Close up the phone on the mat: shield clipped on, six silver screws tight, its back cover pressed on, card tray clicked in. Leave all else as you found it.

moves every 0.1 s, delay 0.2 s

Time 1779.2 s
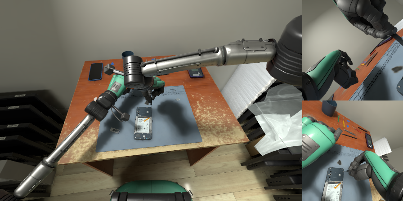C552 R501598328507599491513508599000t513538625i521548622m504554623r491533567l481534562e573523297 L479605357527564572461576448011t517471607i518435608m506457574r490460566l479460560e414592237 E500544

R500499496500441501500e540492485
R501500495500441501500e534494485
R502499497500447501500e525491487
R503499498500453501500e514488491
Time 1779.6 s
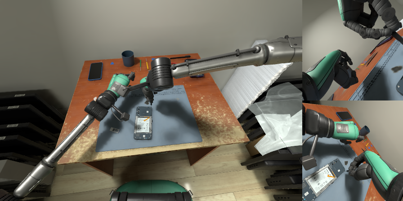C553 R501598326512599497444509583000t513538625i521548622m504554623r491533567l481534562e588519291 L479604356527564572461576448011t517471607i518435608m506457574r490460566l479460560e413592237 E500544

R502499499500458501500
R502499500500460502500
R502499501500462502500
R502499500500461501500e506532499
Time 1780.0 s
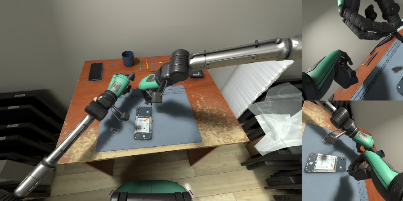C552 R501598326509599505405508529000t513538625i521548622m504554623r491533567l481534562e592517288 L479605357527564572461576448011t517471607i518435608m506457574r490460566l479460560e413592237 E500544

R503500499500456500500e501546501
R504501500500451500500
R504501501500446501500
R503499502501442501500
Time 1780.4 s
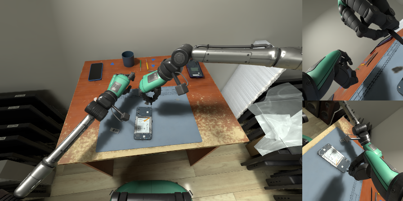C552 R503598326506599509403507477000t513538625i521548622m504554623r491533567l481534562e592532289 L479605356527564572461576448011t517471607i518435608m506457574r490460566l479460560e413592237 E500544

R503500502501440501500e460508516
R502500502501440501500
R502500503500448500500
R501500502500458499500e463497509
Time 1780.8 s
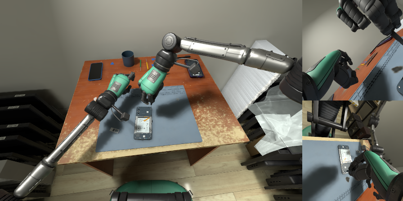C552 R503598327494599509458506410000t513538625i521548622m504554623r491533567l481534562e578536294 L479605356527564572461576448011t517471607i518435608m506457574r490460566l479460560e413592237 E500544

R501500502501475499500
R501500501501491499500
R501502500501503499500
R500502500501507499500
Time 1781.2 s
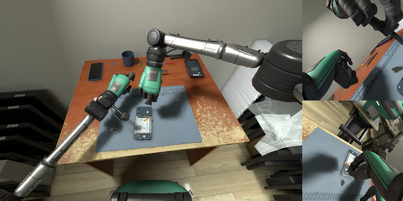C552 R504598327492599507486506401000t513538625i521548622m504554623r491533567l481534562e569536297 L479605356527564572461576448011t517471607i518435608m506457574r490460566l479460560e414592237 E500544

R500501500
R500500500500502500500
hold
hold
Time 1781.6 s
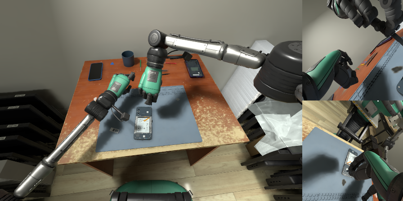C552 R504599328493599508480506402000t513538625i521548622m504554623r491533567l481534562e570536297 L479605356527564572461576448011t517471607i518435608m506457574r490460566l479460560e413592237 E500544

hold
hold
hold
R500501499
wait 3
R500499500
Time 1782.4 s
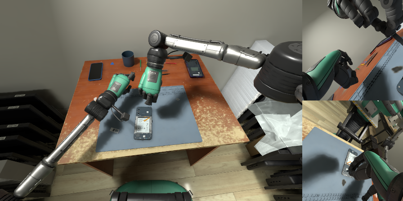C552 R504599327493599508480507402000t513538625i521548622m504554623r491533567l481534562e570536297 L479605356527564572461576448011t517471607i518435608m506457574r490460566l479460560e414592237 E500544

hold
R500499500500501500500
R501499500500502501500
R501499500500504501500
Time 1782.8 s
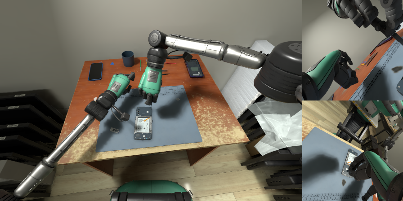C552 R504599327493599508480506402000t513538625i521548622m504554623r491533567l481534562e570536297 L479605356527564572461576448011t517471607i518435608m506457574r490460566l479460560e414592237 E500544

R500500499500504500500
R500500499500503500500
hold
hold
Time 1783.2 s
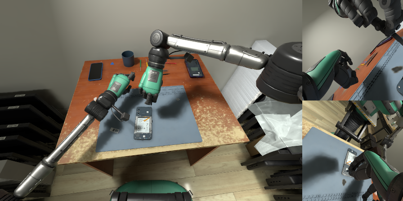C552 R504599327493599508475506403000t513538625i521548622m504554623r491533567l481534562e572537296 L479605356527564572461576448011t517471607i518435608m506457574r490460566l479460560e414592237 E500544

hold
R500500500500502500500
R500500500500503500500
R500499500500503500500
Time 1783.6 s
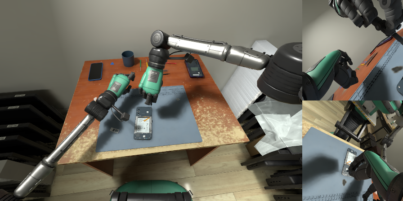C552 R504599327493599509473506404000t513538625i521548622m504554623r491533567l481534562e572537296 L479605356527564572461576448011t517471607i518435608m506457574r490460566l479460560e414592237 E500544

hold
hold
hold
R500500499500502500500
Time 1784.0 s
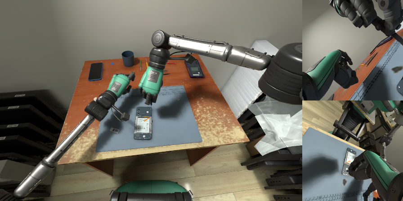C552 R504599327493599509471506405000t513538625i521548622m504554623r491533567l481534562e573537296 L479605356527564572461576448011t517471607i518435608m506457574r490460566l479460560e414592237 E500544

R500500499500503500500
R500500500500503500500
hold
hold
hold
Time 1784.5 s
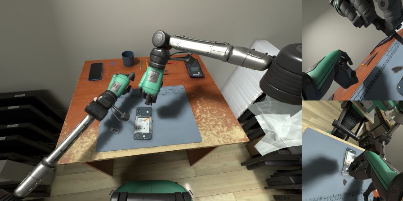C552 R504599327493599509468506406000t513538625i521548622m504554623r491533567l481534562e574537296 L479605356527564572461576448011t517471607i518435608m506457574r490460566l479460560e414592237 E500544

R500500499500502500500
R500500499500503500500
R500499500500503500500
R500499500
hold
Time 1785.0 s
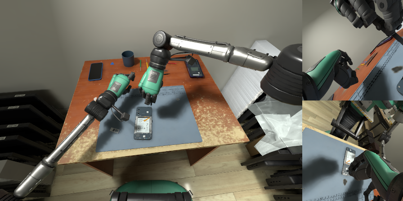C552 R504599327493599509465506407000t513538625i521548622m504554623r491533567l481534562e574537296 L479605356527564572461576448011t517471607i518435608m506457574r490460566l479460560e414592237 E500544

hold
hold
R500500499
R500501499
R500501500
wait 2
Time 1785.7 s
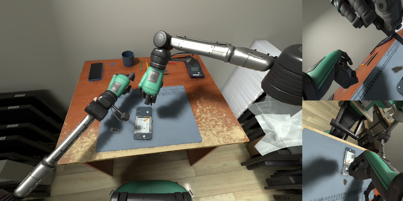C552 R504599327493599509464506407000t513538625i521548622m504554623r491533567l481534562e575537295 L479605356527564572461576448011t517471607i518435608m506457574r490460566l479460560e414592237 E500544

hold
hold
hold
hold
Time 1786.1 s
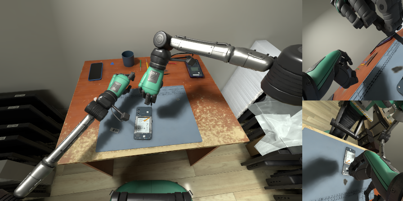C552 R504599327493599509464506407000t513538625i521548622m504554623r491533567l481534562e574537295 L479605356527564572461576448011t517471607i518435608m506457574r490460566l479460560e414592237 E500544

hold
hold
hold
hold
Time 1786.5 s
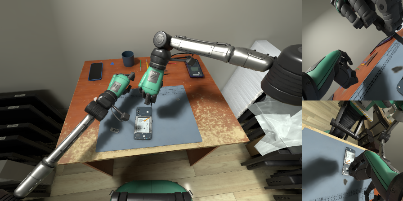C552 R504599327493599509464506407000t513538625i521548622m504554623r491533567l481534562e574537295 L479605356527564572461576448011t517471607i518435608m506457574r490460566l479460560e414592237 E500544

hold
hold
hold
R500499500
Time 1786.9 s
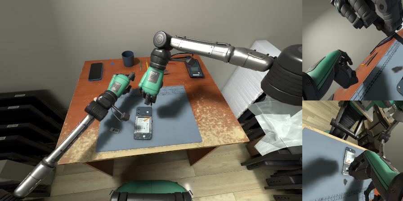C552 R504599327493599509464506407000t513538625i521548622m504554623r491533567l481534562e574537295 L479605356527564572461576448011t517471607i518435608m506457574r490460566l479460560e414592237 E500544

R500498500
R500498500500501500500
R500499499500502500500
R500500499500503500500
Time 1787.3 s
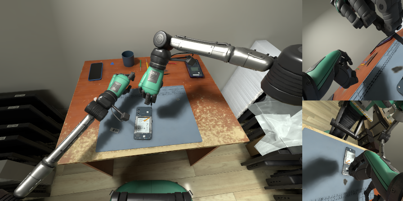C552 R504599327493599509464506407000t513538625i521548622m504554623r491533567l481534562e575537296 L479605356527564572461576448011t517471607i518435608m506457574r490460566l479460560e414592237 E500544

R500500499500504500500
hold
R500500500
hold
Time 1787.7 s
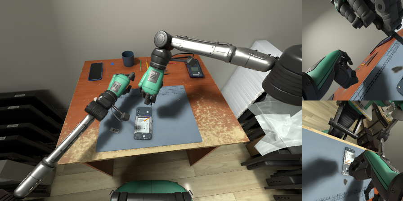C552 R504599327494599510460506409000t513538625i521548622m504554623r491533567l481534562e576537295 L479605356527564572461576448011t517471607i518435608m506457574r490460566l479460560e414592237 E500544

hold
R500500500500502500500
R500500500500504500500e503496500
Re502496500
R500499500
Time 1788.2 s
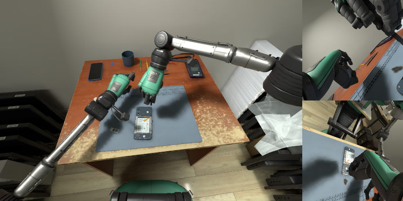C552 R504599327494599510458506410000t513538625i521548622m504554623r491533567l481534562e576537295 L479605356527564572461576448011t517471607i518435608m506457574r490460566l479460560e414592237 E500544

hold
hold
R500500499500502500500
R500500499500504500500
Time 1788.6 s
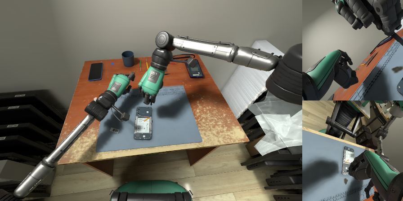C552 R504599327494599510457506410000t513538625i521548622m504554623r491533567l481534562e576536295 L479605356527564572461576448011t517471607i518435608m506457574r490460566l479460560e414592237 E500544

hold
hold
R500499500500502500500
R499499500500504500500
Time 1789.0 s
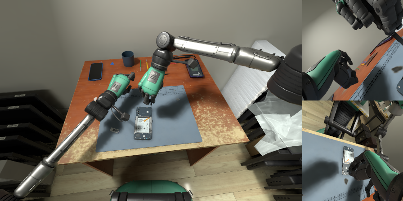C552 R504599327495599510454506412000t513538625i521548622m504554623r491533567l481534562e577536295 L479605356527564572461576448011t517471607i518435608m506457574r490460566l479460560e414592237 E500544

hold
hold
hold
R500500499500502500500
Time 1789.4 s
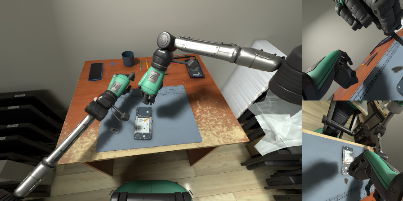C552 R503599327495599510451506413000t513538625i521548622m504554623r491533567l481534562e578536295 L479605356527564572461576448011t517471607i518435608m506457574r490460566l479460560e414592237 E500544

R500500499500504500500
hold
hold
hold
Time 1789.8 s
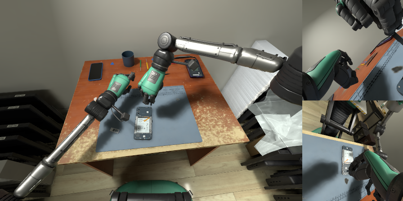C552 R504599327495599510447506415000t513538625i521548622m504554623r491533567l481534562e579537294 L479605356527564572461576448011t517471607i518435608m506457574r490460566l479460560e414592237 E500544

R500499500500502500500
R500499500500504500500
hold
hold
R500500500500502500500
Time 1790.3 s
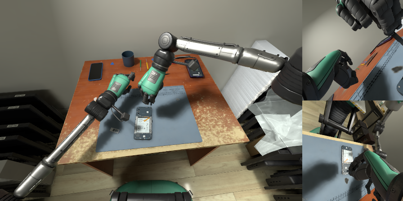C552 R504599327496599510445506417000t513538625i521548622m504554623r491533567l481534562e580537294 L479605356527564572461576448011t517471607i518435608m506457574r490460566l479460560e414592237 E500544

R500500500500504500500
hold
hold
R500500499500502500500
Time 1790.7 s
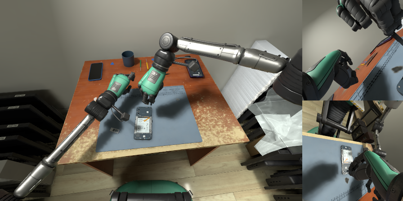C552 R503599327496599510442506419000t513538625i521548622m504554623r491533567l481534562e581537294 L479605356527564572461576448011t517471607i518435608m506457574r490460566l479460560e414592237 E500544

R500500499500504500500
hold
hold
hold
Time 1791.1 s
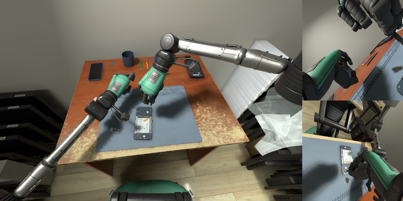C552 R504599327496599511439506421000t513538625i521548622m504554623r491533567l481534562e582537293 L479605356527564572461576448011t517471607i518435608m506457574r490460566l479460560e414592237 E500544

hold
R500500500
hold
hold
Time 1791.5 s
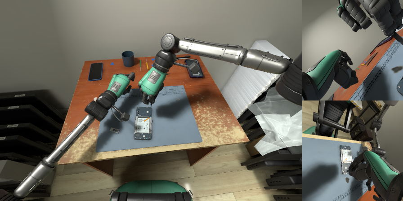C552 R504599327496599511439506421000t513538625i521548622m504554623r491533567l481534562e582537293 L479605356527564572461576448011t517471607i518435608m506457574r490460566l479460560e414592237 E500544

hold
R499499500
R500499500500501500500
R500499500500502500500
R500499500500504500500
R500500499500504500500
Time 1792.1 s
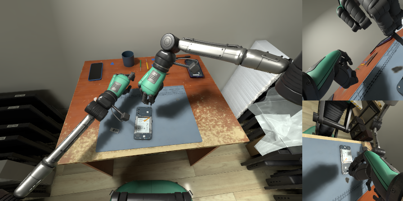C552 R503599327497599511438506422000t513538625i521548622m504554623r491533567l481534562e582537293 L479605356527564572461576448011t517471607i518435608m506457574r490460566l479460560e414592237 E500544

R500500499500503500500
hold
hold
R500500500500502500500
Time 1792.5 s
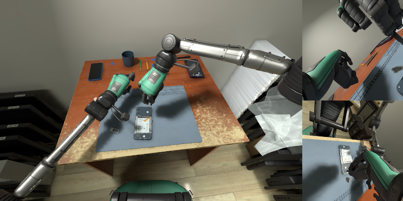C552 R503599326497599511435506425000t513538625i521548622m504554623r491533567l481534562e583537293 L479605356527564572461576448011t517471607i518435608m506457574r490460566l479460560e414592237 E500544

R500500500500504500500
hold
hold
hold
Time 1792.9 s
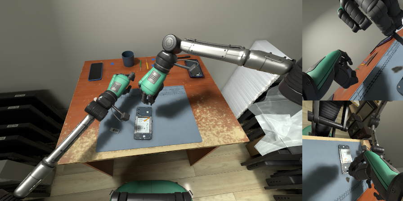C552 R503599327498599511432506427000t513538625i521548622m504554623r491533567l481534562e583537293 L479605356527564572461576448011t517471607i518435608m506457574r490460566l479460560e414592237 E500544

R499499500500502500500
R499499500500504500500
hold
hold
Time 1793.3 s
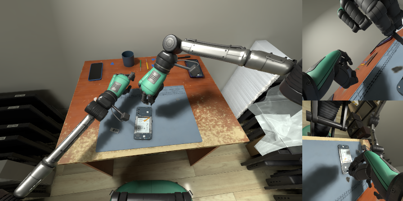C552 R503599327498599511431506428000t513538625i521548622m504554623r491533567l481534562e584537292 L479605356527564572461576448011t517471607i518435608m506457574r490460566l479460560e414592237 E500544

R500500499500502500500
R500500499500504500500
hold
hold
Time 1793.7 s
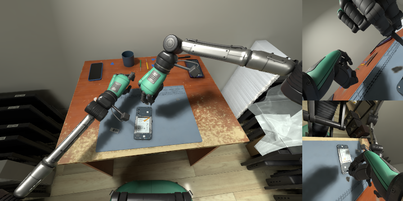C552 R503599326498599511428506431000t513538625i521548622m504554623r491533567l481534562e585537292 L479605357527564572461576448011t517471607i518435608m506457574r490460566l479460560e414592237 E500544

hold
R500500500500502499500
R500500500500504499500
Re502496500
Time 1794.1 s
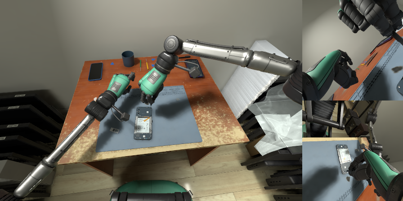C552 R503599326499599511426507433000t513538625i521548622m504554623r491533567l481534562e585537292 L479605357527564572461576448011t517471607i518435608m506457574r490460566l479460560e414592237 E500544

hold
hold
hold
hold
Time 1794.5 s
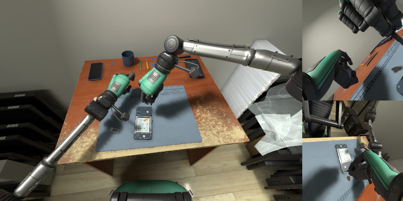C552 R503599326499599511425507435000t513538625i521548622m504554623r491533567l481534562e585536292 L479604356527564572461576448011t517471607i518435608m506457574r490460566l479460560e413592237 E500544

hold
R500500500
hold
hold
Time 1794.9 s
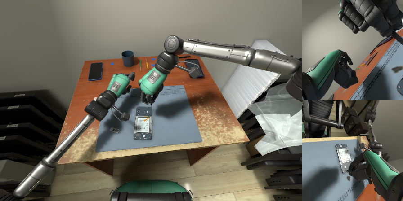C552 R503599326499599511425507434000t513538625i521548622m504554623r491533567l481534562e585536292 L479604356527564572461576448011t517471607i518435608m506457574r490460566l479460560e413592237 E500544

hold
R500499500
R500499500500501500500
R500499500500502500500
R500500499500503500500
R500500499500504500500
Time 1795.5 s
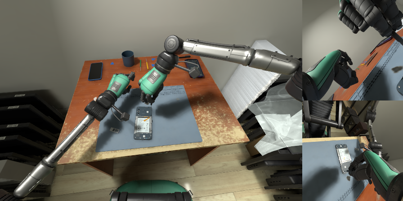C552 R503598326500599511424507435000t513538625i521548622m504554623r491533567l481534562e585536292 L479604356527564572461576448011t517471607i518435608m506457574r490460566l479460560e413592237 E500544

hold
hold
hold
R500499500500501500500
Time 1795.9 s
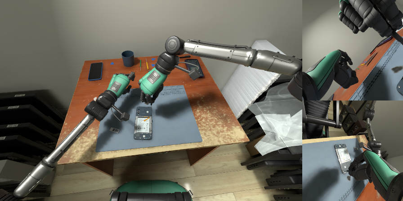C552 R503599326500599511422507438000t513538625i521548622m504554623r491533567l481534562e586536292 L479604356527564572461576448011t517471607i518435608m506457574r490460566l479460560e413592237 E500544

hold
R500498500500498500500
R500498500500492501500
R501498501500484501500
R501499501500475500500
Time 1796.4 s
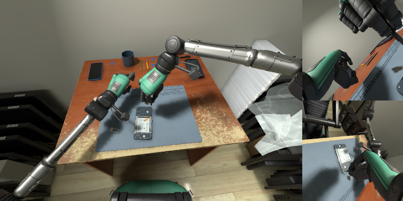C552 R503598326499599511424506435000t513538625i521548622m504554623r491533567l481534562e586536292 L479604356527564572461576448011t517471607i518435608m506457574r490460566l479460560e413592237 E500544

R502499502501465500500e472499510
R501500502501458500500
R501500502501460500500
R500500501500468500500
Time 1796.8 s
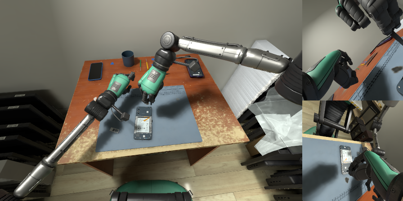C552 R504598327495599510452507412000t513538625i521548622m504554623r491533567l481534562e576536295 L479604356527564572461576448011t517471607i518435608m506457574r490460566l479460560e413591237 E500544

R501500501
R501501500500497500500
R501501500500505499500e503497500
R500501500500507500500
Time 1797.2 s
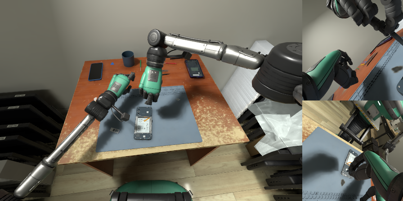C552 R504598328491599508486507401000t513538625i521548622m504554623r491533567l481534562e570537297 L479605356527564572461576448011t517471607i518435608m506457574r490460566l479460560e414592237 E500544

R499500500500505500500
hold
hold
hold
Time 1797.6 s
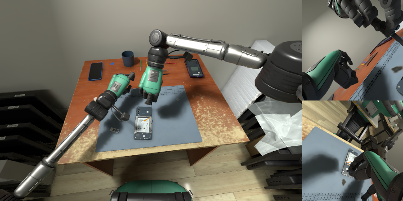C552 R504599328492599508479506402000t513538625i521548622m504554623r491533567l481534562e571536297 L479605356527564572461576448011t517471607i518435608m506457574r490460566l479460560e413592237 E500544

R500500499500502500500
R500500499500504500500
hold
hold
hold
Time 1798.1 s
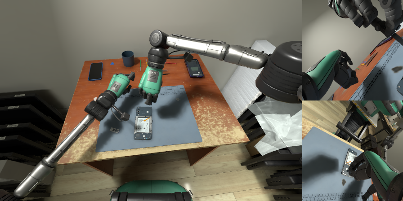C552 R504599327492599509476506403000t513538625i521548622m504554623r491533567l481534562e572536296 L479605356527564572461576448011t517471607i518435608m506457574r490460566l479460560e414592237 E500544

R500500500500502500500
R500500500500504500500
hold
hold
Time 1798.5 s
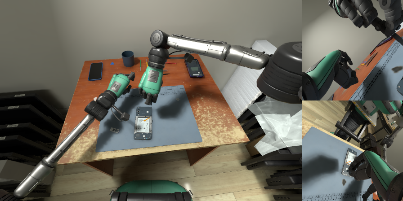C552 R504599327493599509473506404000t513538625i521548622m504554623r491533567l481534562e572536296 L479605356527564572461576448011t517471607i518435608m506457574r490460566l479460560e414592237 E500544

hold
hold
hold
hold
R500499500
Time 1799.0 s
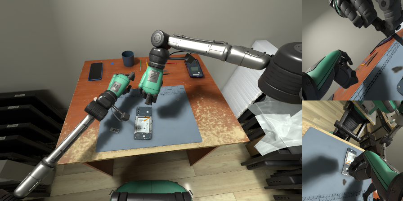C552 R504599327492599509473506404000t513538625i521548622m504554623r491533567l481534562e572536296 L479605356527564572461576448011t517471607i518435608m506457574r490460566l479460560e414592237 E500544

R500499500500501500500
R500499499500502500500
R500500499500504500500
R500500499500504500500
hold
